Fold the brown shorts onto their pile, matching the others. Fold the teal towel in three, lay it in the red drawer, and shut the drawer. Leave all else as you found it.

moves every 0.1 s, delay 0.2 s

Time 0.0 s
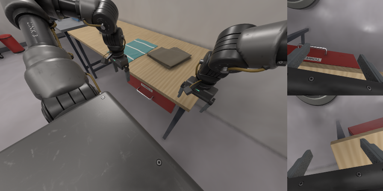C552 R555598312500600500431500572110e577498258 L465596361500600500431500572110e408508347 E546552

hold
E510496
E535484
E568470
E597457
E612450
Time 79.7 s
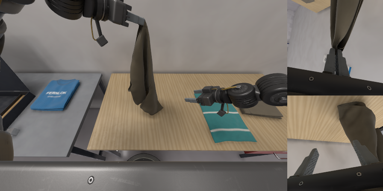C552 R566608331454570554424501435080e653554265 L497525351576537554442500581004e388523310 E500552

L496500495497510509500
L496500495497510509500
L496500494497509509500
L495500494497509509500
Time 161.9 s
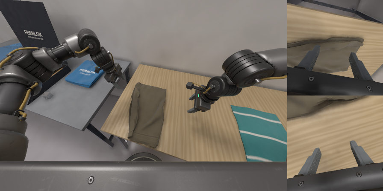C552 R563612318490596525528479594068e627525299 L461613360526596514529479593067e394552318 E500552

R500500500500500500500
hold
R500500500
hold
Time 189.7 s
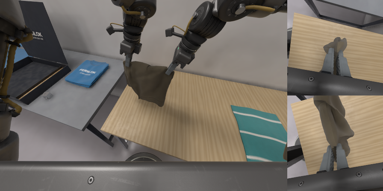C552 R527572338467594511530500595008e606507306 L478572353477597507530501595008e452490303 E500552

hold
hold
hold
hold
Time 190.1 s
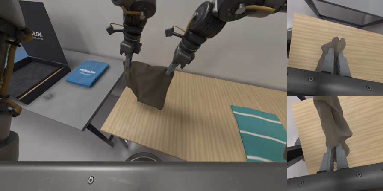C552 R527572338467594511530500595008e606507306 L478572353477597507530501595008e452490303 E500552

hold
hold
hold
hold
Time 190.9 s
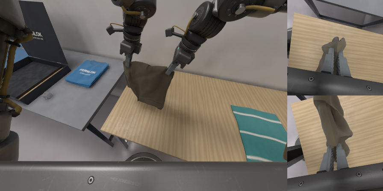C552 R527572338467594511530500595008e606507306 L478572353477597507530501595008e452490303 E500552

hold
hold
hold
hold
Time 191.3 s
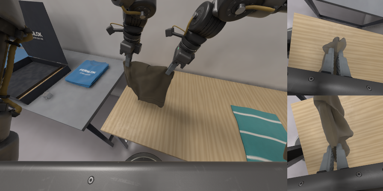C552 R527572338467594511530500595008e606507306 L478572353477597507530501595008e452490303 E500552

B500500498
B500500493
B500500487
B500500480
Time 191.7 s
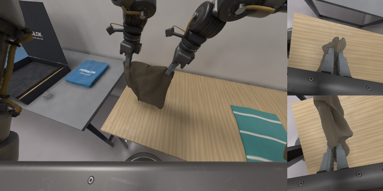C552 R527572338467594511530500595008e607507305 L478572353477597507530501595008e452490303 E500552

B500500474
R502499499 B500500469
B500500464
B500500459
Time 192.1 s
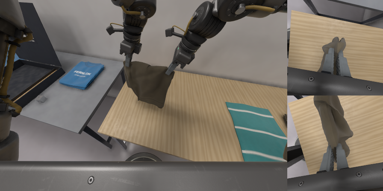C552 R527572338467594511530500595008e608507304 L478572353477597507530501595008e453490303 E500552

R501499499 L501499500 B500500453
B500500448
R502499499 B500500444
B500500439
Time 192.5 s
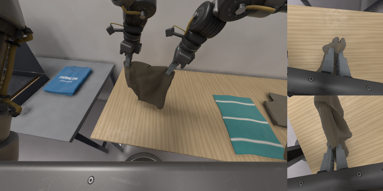C552 R527572338467594511530500595007e609507303 L478572353477597507530501595008e455490304 E500552

B500500435
B500500432
R501499499 B500500428
L500500499 B500500425
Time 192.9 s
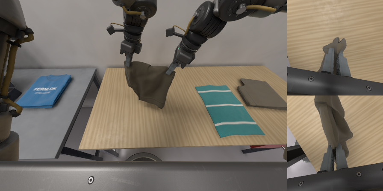C552 R527572338467594511530500595007e609507302 L478572353477597507530501595008e455490304 E500552

B500500422
B500500420
B500500418
B500500417
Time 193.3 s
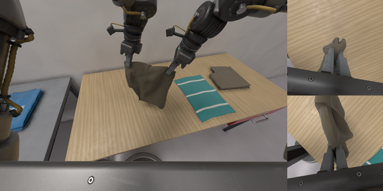C552 R527572338467594511530500595007e610507302 L478572353477597507530501595008e455490304 E500552

B500500415
B500500415
B500500415
L500499499 B500500416
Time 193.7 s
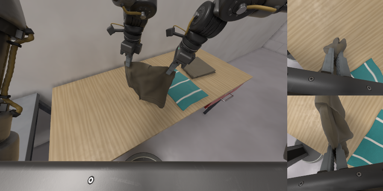C552 R527572338467594511530500595007e610507301 L478572353477597507530501595008e455490304 E500552

B500500415
B500500416
B500500418
B500500421
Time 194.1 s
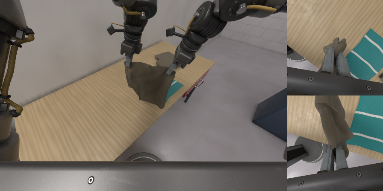C552 R527572338467594511530500595007e610507302 L479572353477597507530501595008e456490304 E500552

B500500422
B500500426
B500500429
L498499500 B500500431
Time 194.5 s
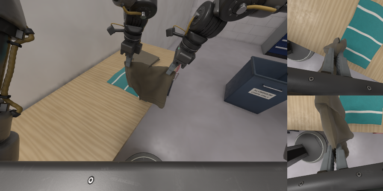C552 R527572338467594511530500595007e609507302 L478572353476597507530501595007e455490304 E500552

B500500437
B500500440
B500500444
B500500448
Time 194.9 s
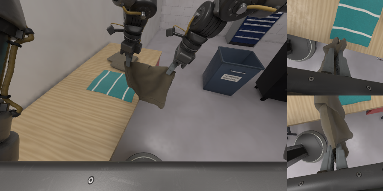C552 R527572338467594511530500595007e609507303 L478572353476597507530501595007e454490304 E500552

B500500454
R499499499 B500500459
B500500465
B500500470
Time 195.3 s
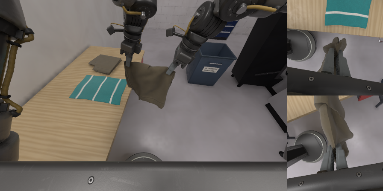C552 R527572338467594511530500595007e608507304 L478572353476597507530501595007e453490304 E500552

R499499500 L498500499 B500500476
B500500482
L498499500 B500500487
R499500500 L498499500 B500500493
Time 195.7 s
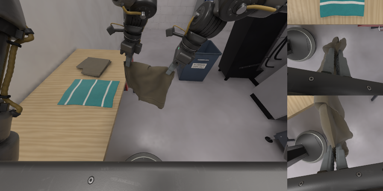C552 R527572338467594511530499595007e607507305 L478572353476597507530501595007e452490303 E500552

B501500498
B504500500
R500499500 B509500501
B514500501
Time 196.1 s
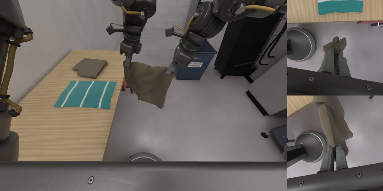C552 R527572338467594511530499595007e606507306 L478572353477597507530501595007e452490304 E500552

B519500500
B523500500
B528500500
B532500500
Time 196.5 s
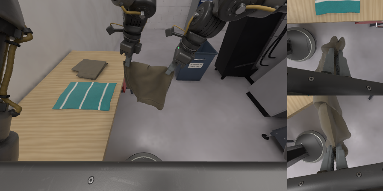C552 R527572338467594511530499595007e606507307 L478572353477597507530501595007e452490305 E500552

B536500500
B540500500
B545500500
B549500500
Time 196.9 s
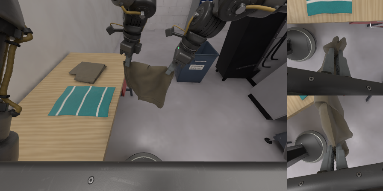C552 R527572338467594511530499595007e606507308 L478572353477597507530501595007e452490306 E500552

B551500500
B555500500
B558500501
B561500501
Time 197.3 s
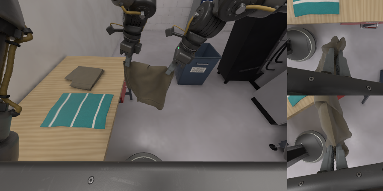C552 R527572338467594511530499595007e606507309 L478572353477597507530501595007e452490306 E500552

B564500500
B566500500
B567500500
B570500500
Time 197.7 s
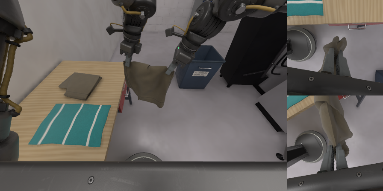C552 R527572338467594511530499595007e606507309 L478572353477597507530501595007e452490307 E500552

B571500500
B572500500
B573500500
B574500500
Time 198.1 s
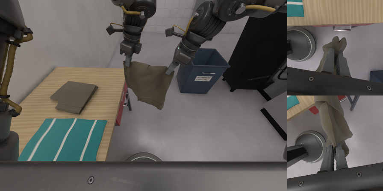C552 R527572338467594511530499595007e606507310 L478572353477597507530501595007e452490307 E500552

B574500500
B574500500
B573500500
B573500500
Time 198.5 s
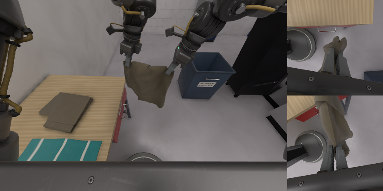C552 R527572338467594511530500595007e606507309 L478572353477597507530501595007e452490307 E500552

B573500500
B571500500
B570500500
B567500500
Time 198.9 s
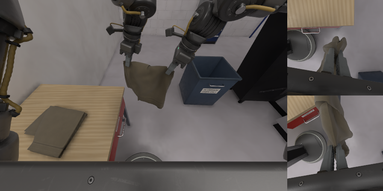C552 R527572338467594511530500595007e606507309 L478572353477597507530501595007e452490307 E500552

R500499499500500500500 B565500500
B563500500
B562500500
B558500500
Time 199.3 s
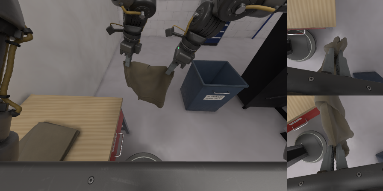C552 R527572338467594510530500595007e606507309 L478572353477597507530501595007e452490306 E500552

B554500500
B551500500
B547500500
B544500500
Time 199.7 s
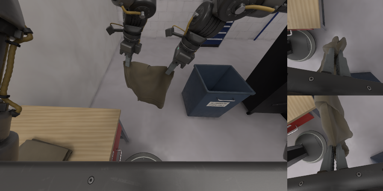C552 R527572338467594510530500596007e606507308 L478572353477597506530501595007e452490305 E500552

B539500500
B535500500
B531500500
R501498497 B527500500
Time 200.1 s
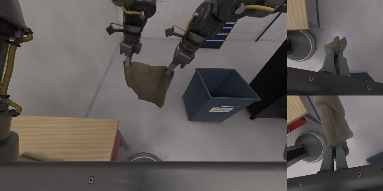C552 R527572338467594510530500596007e606507307 L478572353477597506530501595007e452490304 E500552

B523500500
B517500500
B512500500
B508500500
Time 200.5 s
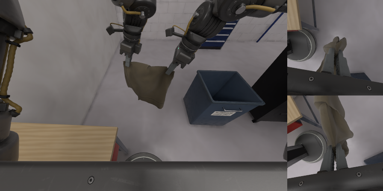C552 R527572338467594510530500596007e606507306 L478572353477597506530501595007e452490303 E500552

hold
B501500504
B500500510
B500500519
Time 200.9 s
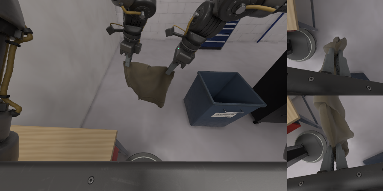C552 R527572338467594510530500596007e606507306 L478572353477597507530501595007e452490303 E500552

B500500527
R498500500 L497500500 B500500534
B500500541
R499499499 B500500548
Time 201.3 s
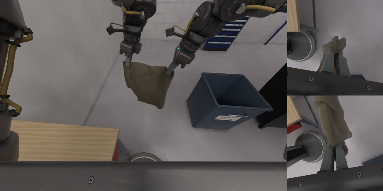C552 R527572338467594511530500595007e605507307 L478572353476597507530501595007e450490302 E500552

B500500555
R499499500 B500500561
L498500500 B500500565
B500500570
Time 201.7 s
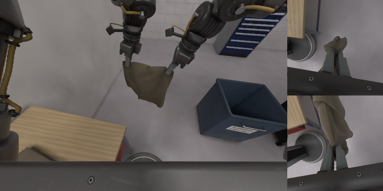C552 R527572338467594511530500595007e604507308 L478572353476597507530501595007e449489302 E500552

L498499499 B500500574
B500500577
B500500580
B500500582
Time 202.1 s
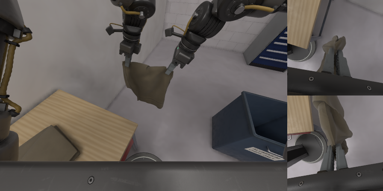C552 R526572338467594511530500595006e603507309 L477572353477597507530501595007e448489301 E500552

R499499499 B500500583
B500500583
B500500583
B500500581
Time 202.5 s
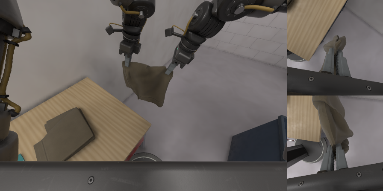C552 R526572338467594511530500595006e603507309 L477572353477597507530501595007e448489301 E500552

B500500578
B500500576
B500500573
R501499499 B500500568
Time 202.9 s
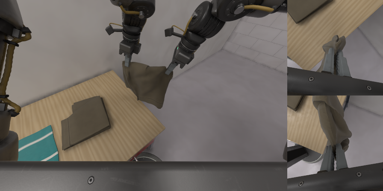C552 R526572338467594511530500595006e603507309 L477572353477597507530501595007e449489301 E500552

B500500563
B500500558
B500500551
L501499500 B500500544
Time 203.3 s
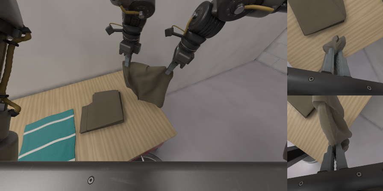C552 R526572338467594511530500595006e604507308 L477572353477597507530501595007e450489302 E500552

R501499499 B500500537
R502499499 L501500499 B500500530
L501500499 B500500522
B500500514
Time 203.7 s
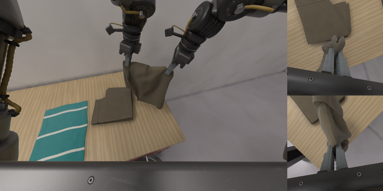C552 R527572338467594511530500595006e605507307 L478572353477597507530501595007e451489302 E500552

R502499499 L501499500
hold
L501499499
hold
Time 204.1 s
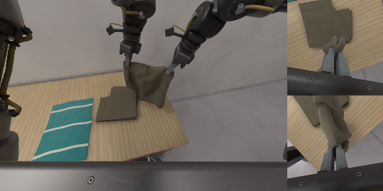C552 R527572338468594511530500595006e607507305 L478572353477597507530501595007e452490303 E500552

hold
hold
hold
hold
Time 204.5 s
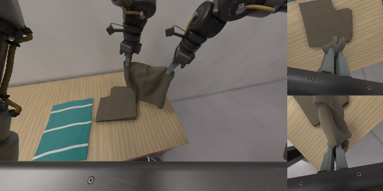C552 R527572338467594511530500595006e606507306 L478572353477597507530501595007e452490303 E500552

hold
hold
hold
hold
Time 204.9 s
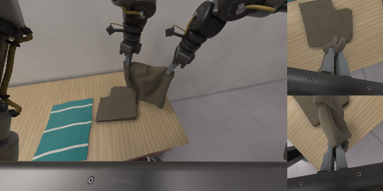C552 R527572338467594511530500595006e606507306 L478572353477597507530501595007e452489303 E500552

hold
hold
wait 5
R489500496498504501500 L492500503498504501500
R477501491495508503500 L485501506495509503500
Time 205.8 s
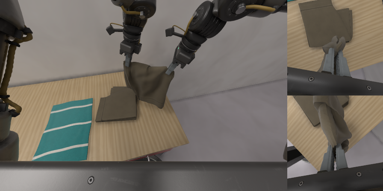C552 R527572338467594511530500595006e606507306 L478572353477597507530501595007e452490303 E500552

R471501490494510503500 L481501508495510504500
R471500491494510503500 L481501509495510503500
R472500490494510503500 L481500508495510503500
R473501490494510503500 L482500507495510504500
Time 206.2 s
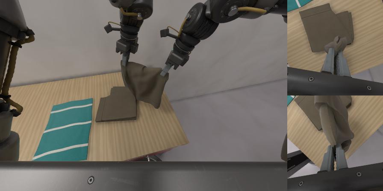C552 R518572335465593508541507591006e600508309 L472573356473596504541508591007e452490303 E500552

R473501490494509503500 L482500508495510504500
R473501490494509504500 L483501508495510504500
R474500492495509504500 L484501507496509504500
R475500493496509504500 L486501505496509505500e504507503
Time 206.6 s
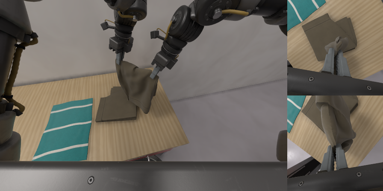C552 R506573331462593505553517583006e591509314 L464573360469595500554517582007e454492304 E500552

R476500493497508504500 L487500504497508505500
R476501493497508504500 L488501504497508505500
R477501494497508504500e486502505 L488500504497508504500
R476500494496508504500e486501504 L488500505497509504500
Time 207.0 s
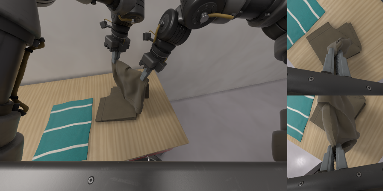C552 R495573328458591505562525574006e585511316 L458573362463593500563525574006e456494305 E500552

R476500494496508504500 L487500505497509505500
R476501493497508504500 L487501504496508505500
R476500494497508505500 L487501505497508505500
R476500494496508505500 L488501505497508504500
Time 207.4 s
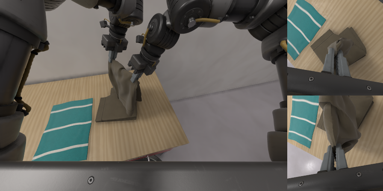C552 R484574325454588505569532564006e577512318 L452574364457590500570533563006e457497307 E500552

R476500494497508505500 L488500504497508505500
R475500495498508505500 L488500502498508505500
R475500496498508505500 L489500502499509505500
R474500496498508505500 L489500502499509506500
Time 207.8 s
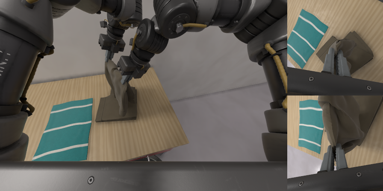C552 R474574323448585507574540554006e570515320 L447574366451587501574541553006e455499309 E500552

R475501495498508505500 L489500502499508506500
R475501495498508505500 L490501503498508505500
R475500496498508505500 L490501503498509505500
R475500497499508505500 L489500502498509505500
